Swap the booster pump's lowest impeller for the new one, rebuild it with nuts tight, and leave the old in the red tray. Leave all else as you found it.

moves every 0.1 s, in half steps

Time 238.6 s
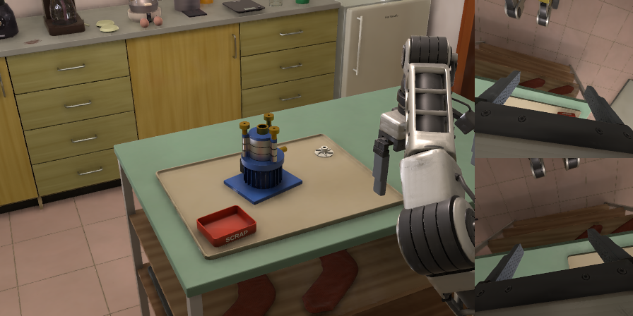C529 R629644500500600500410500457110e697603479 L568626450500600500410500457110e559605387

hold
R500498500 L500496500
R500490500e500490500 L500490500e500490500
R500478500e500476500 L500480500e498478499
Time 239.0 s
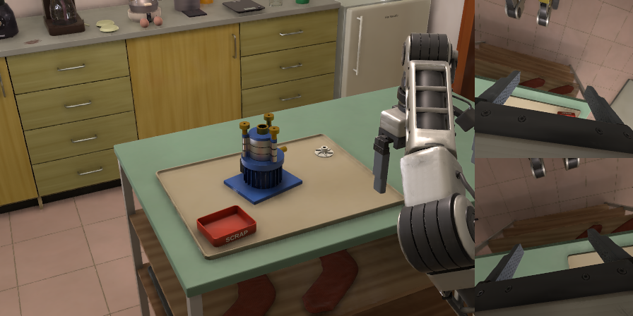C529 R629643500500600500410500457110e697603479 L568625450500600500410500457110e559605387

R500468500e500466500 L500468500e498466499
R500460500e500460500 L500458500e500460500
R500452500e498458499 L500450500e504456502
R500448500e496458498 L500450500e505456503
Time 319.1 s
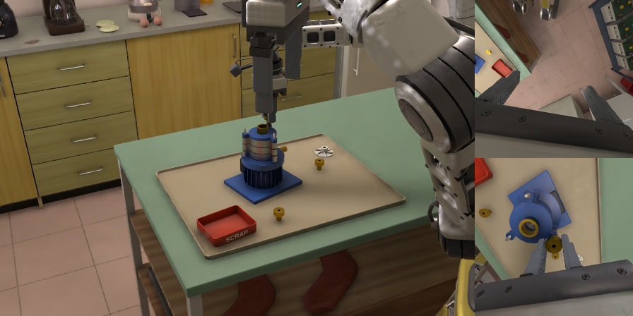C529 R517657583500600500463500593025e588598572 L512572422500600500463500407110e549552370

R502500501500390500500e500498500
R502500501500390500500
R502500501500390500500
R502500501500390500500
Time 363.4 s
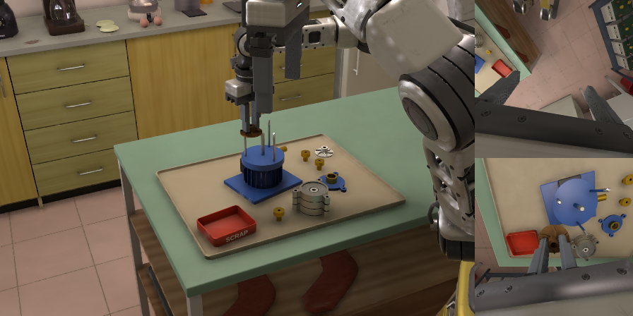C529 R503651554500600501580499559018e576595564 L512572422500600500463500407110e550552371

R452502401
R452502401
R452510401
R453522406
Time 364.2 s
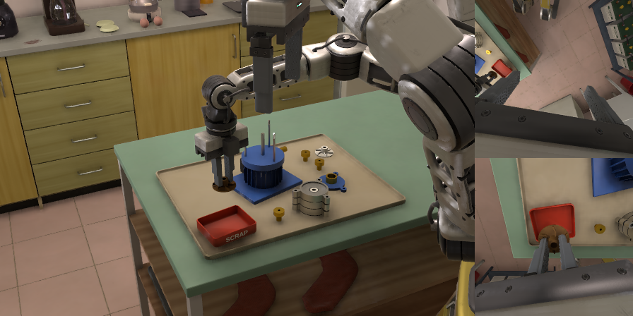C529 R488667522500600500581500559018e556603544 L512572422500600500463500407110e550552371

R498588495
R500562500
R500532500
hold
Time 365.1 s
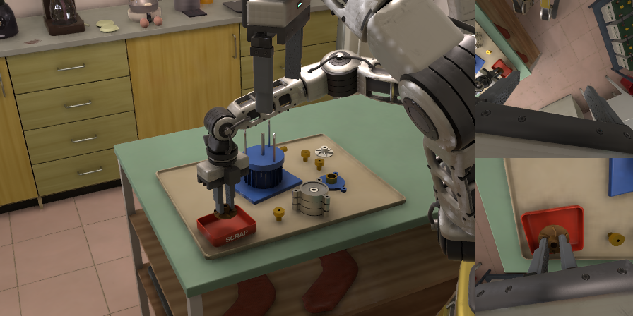C529 R488687521500600500580500559018e554613543 L512572422500600500463500407110e550552371

R501562498
R500546500
R500528500
R500512500
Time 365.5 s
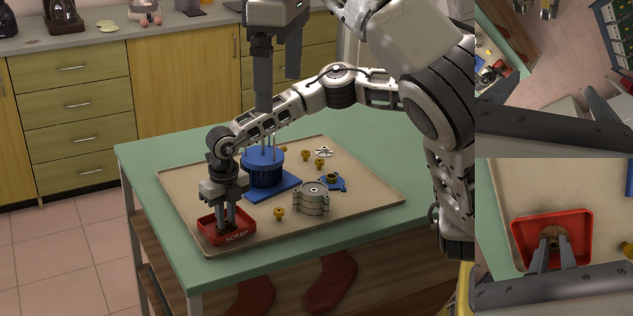C529 R488697521500600500581500559018e554619541 L512572422500600500463500407110e550552371

hold
hold
R500504500500500500513
hold
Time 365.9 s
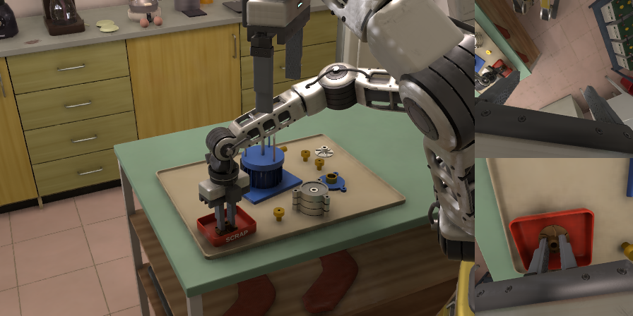C529 R488697521500600500581500559030e553619541 L512572422500600500463500407110e550552371

hold
hold
R500496500
R500476500
R500450500
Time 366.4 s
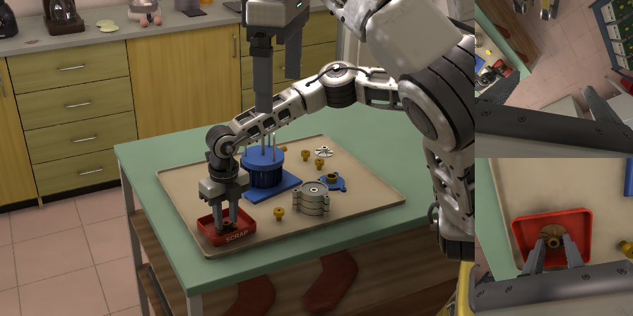C529 R488696521500600500580500559031e554618542 L512572422500600500463500407110e550552371

R500420500
R502398501e508438511
R503388504
R508390511
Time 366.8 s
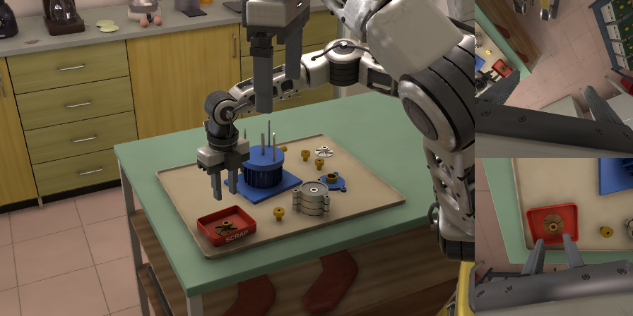C529 R489673521500600500580500559031e556606544 L512572422500600500463500407110e550552371

R519396524
R531406540
R547432560
R559462576
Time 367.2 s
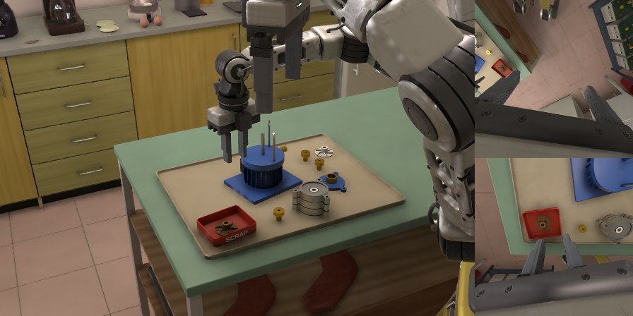C529 R497655531499600500581500559031e563596552 L512572422500600500463500407110e550552371

R568486585
R570496589
R569500590
R568502588e575498546
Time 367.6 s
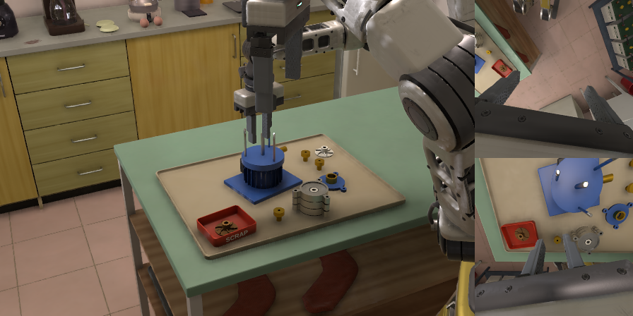C529 R509654548499600500581500559031e579595566 L512572422500600500463500407110e550552371

R568500588e574502540
R568500588e574508536
R569500590
R570500589
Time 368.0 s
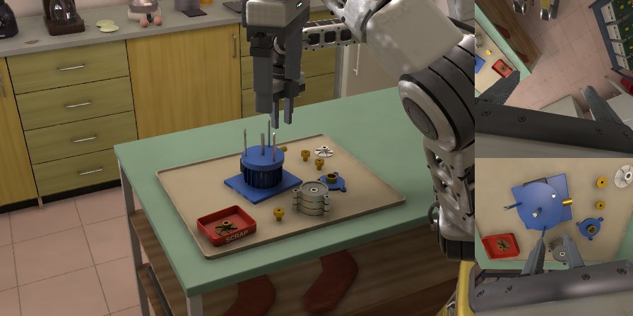C529 R526654570500600500580500559031e596597574 L512572422500600500463500407110e550552371

R570500589
R568500588
R568500588
R567500589
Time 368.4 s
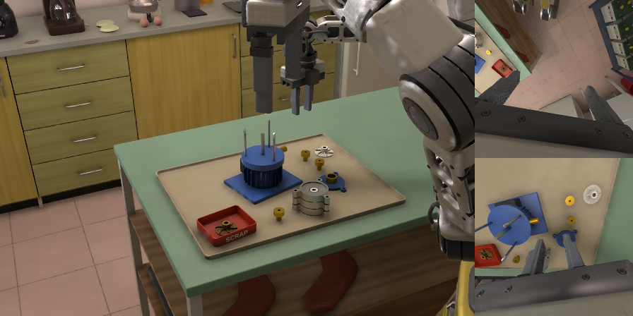C529 R538654586500600500580500559031e610600578 L512572422500600500463500407110e550552371

R570500589
R568504588
R564524583
R555550574e527516501
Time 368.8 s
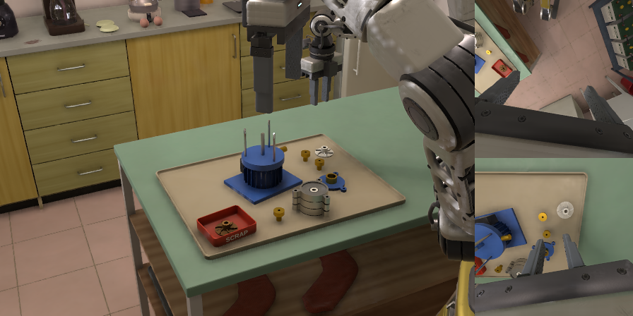C529 R554658607500600500581500559031e620604579 L512572422500600500463500407110e550552371

R542578553e515514501
R526596532
R514606517
R507606508
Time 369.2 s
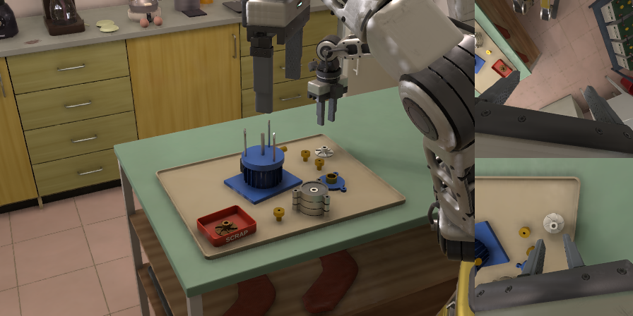C529 R559678614500600500581500559031e621609579 L512572422500600500463500407110e550552371

R501588503
R500564500
R500534500
hold
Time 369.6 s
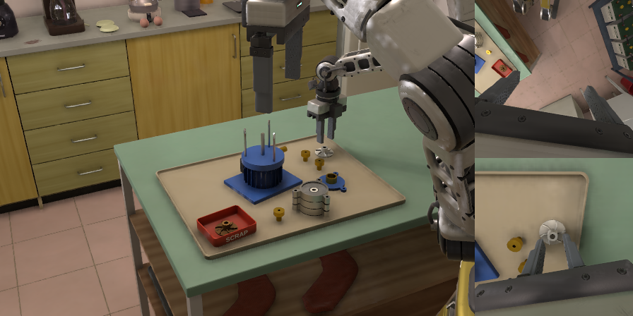C529 R559690614500600500581500559031e619612580 L512572422500600500463500407110e550552371

hold
hold
hold
R496514498
R497530496
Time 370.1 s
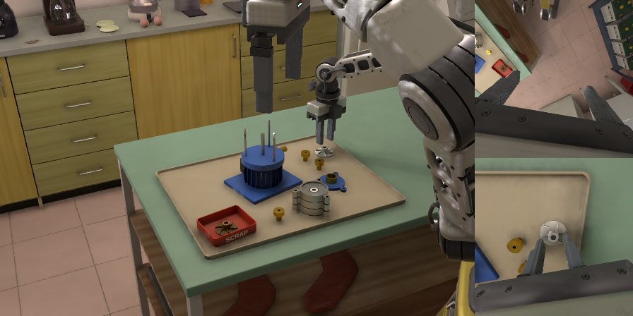C529 R559692614500600500580500559031e618612580 L512572422500600500463500407110e550552371

R499536497
R500534500
R500522500
hold
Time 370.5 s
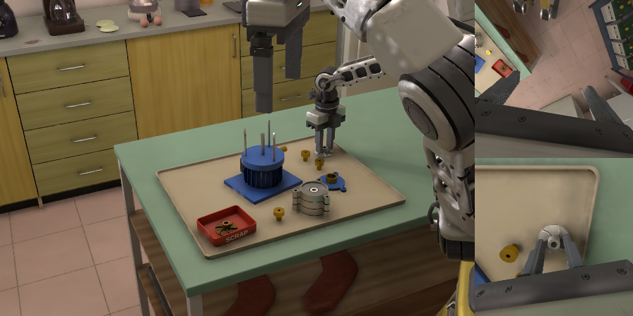C529 R559698613500600500581500559031e616614580 L512572422500600500463500407110e550552371

hold
R500500500500500500483
hold
hold
R500500500500500500493
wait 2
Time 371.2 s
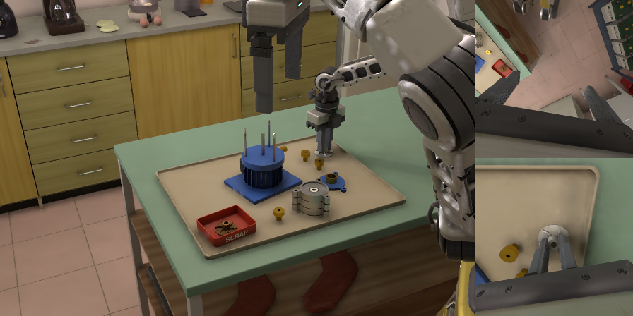C529 R559698613500600500581500559017e616614580 L512572422500600500463500407110e550552371

R500480500
R500454500
R500424500
R500404500
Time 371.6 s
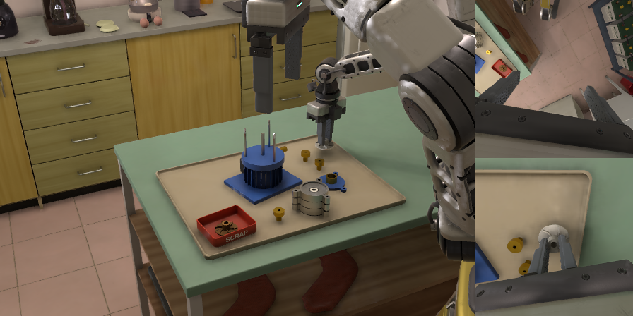C529 R559689613500600500581500559017e619612580 L512572422500600500463500407110e550552371

R496396498
R496396495e508470498
R488396489
R477400480
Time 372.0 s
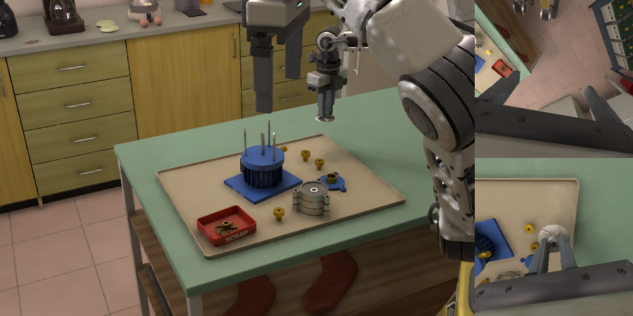C529 R558666612499600500581500559017e622606579 L512572422500600500463500407110e550552371

R461416467
R445434454
R430462441
R422486434
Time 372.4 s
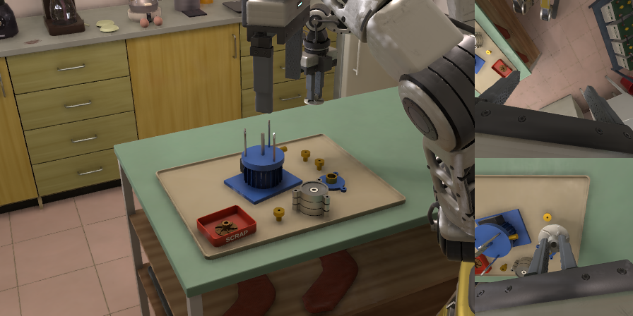C529 R547652603500600500581500559017e615601579 L512572422500600500463500407110e550552371

R419498431
R419500431
R419500431
R418502433e429484479
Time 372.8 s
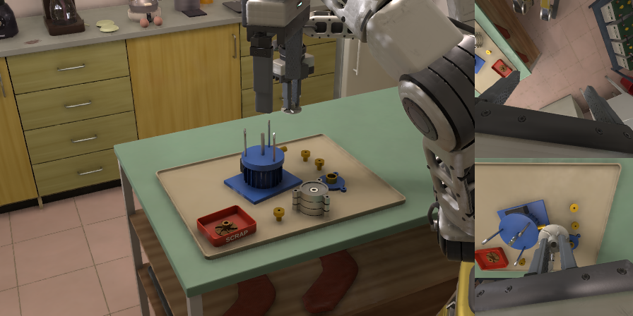C529 R530651588500600500581500559017e601598576 L512572422500600500463500407110e550552371

R418502433e425486475
R424504435e427490471
R441512449
R463516468
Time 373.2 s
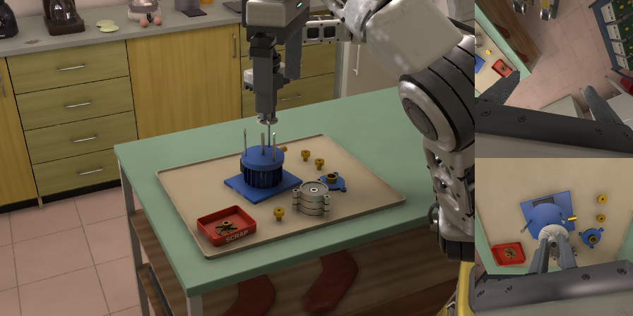C529 R515652575500600500580500559017e586596570 L512572422500600500463500407110e550552371

R483514486
hold
hold
hold
R500512500
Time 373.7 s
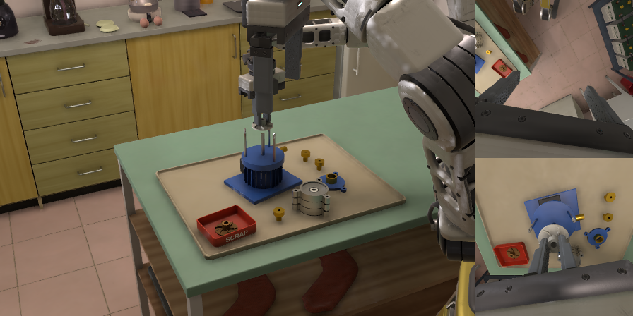C529 R512654572500600500581500559017e584597569 L512572422500600500463500407110e550552371

R500522500
R502526501
R502520501
R500516500
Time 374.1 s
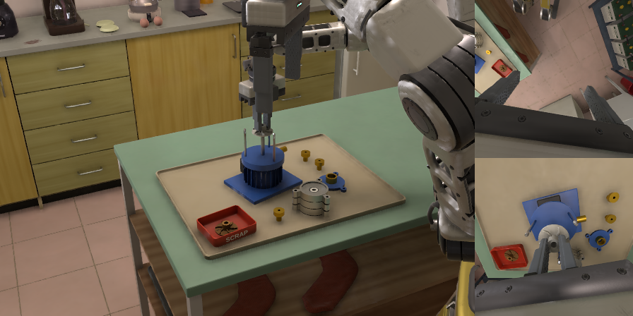C529 R512659572500600500581500559017e584599570 L512572422500600500463500407110e550552371

R500514500
R500510500
hold
hold
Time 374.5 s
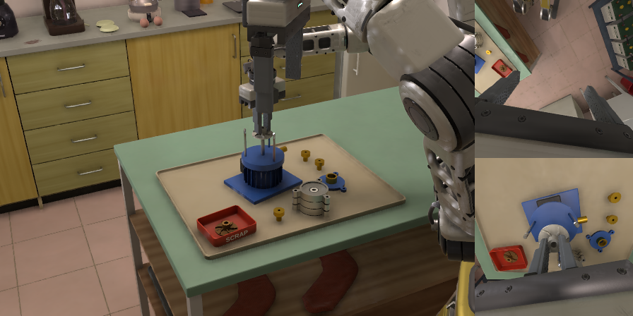C529 R512661572500600500581500559017e584600570 L512572422500600500463500407110e550552371

hold
R500522500
R500540500
R500552500
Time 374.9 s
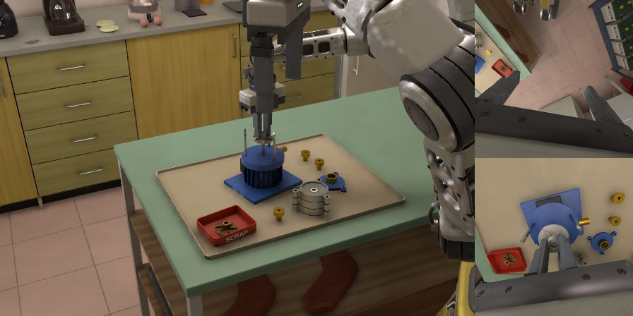C529 R512665572500600500581500559017e584601570 L513572422500600500463500407110e550552371

R500552500
R500548500
R500542500
R500532500
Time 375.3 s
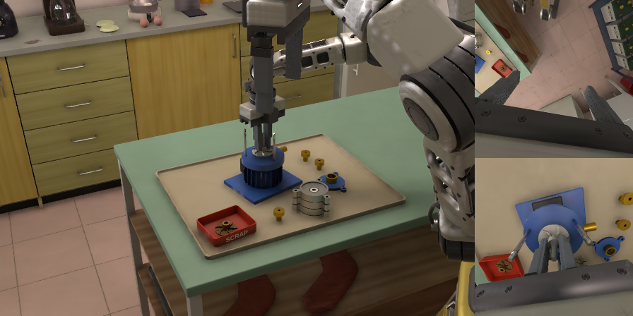C529 R512674572500600500581500559017e583605570 L512572422500600500463500407110e550552371

R500524500
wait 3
R500504500
R500502500500500500512
R500500500
hold
